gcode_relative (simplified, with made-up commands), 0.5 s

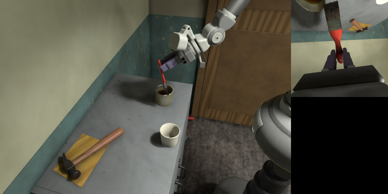R 553 22 1140, 69 50 -52, -59 81 -1, 23. Camera 267 721 1605, 36 -68 -64, -89 -45 -3

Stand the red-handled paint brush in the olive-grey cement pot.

G91 G1 X4.4 Y-49.1 Z1.4 A5.8 B-7.1 C-0.3 S0.2
